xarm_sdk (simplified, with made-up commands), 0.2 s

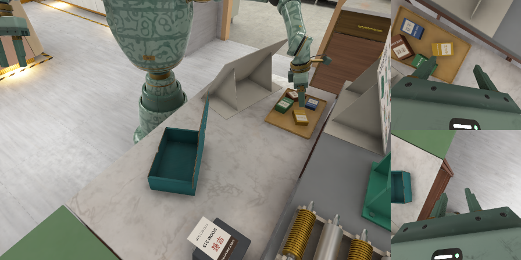R 583 -271 372, 41 6 -91, 15 -99 0, 42. L 368 675 161, 9 34 -94, 97 -26 0, 89. Base. Camera 1132 322 702, -70 -7 -71, -10 99 0
right.set_servo_cartesian([583.3, -271.5, 371.6, 179.9, -24.4, 8.8])
right.set_gripper_position(328)
left.set_servo_cartesian([368.3, 674.7, 161.1, 179.9, -20.3, 75.0])
left.set_gripper_position(691)
base.move(0.0, 0.0, 0.0)

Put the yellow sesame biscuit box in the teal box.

left.set_servo_cartesian([345.5, 699.5, 129.5, 180.5, -20.2, 88.3])
left.set_gripper_position(730)
base.move(-0.1, 0.0, 0.0)
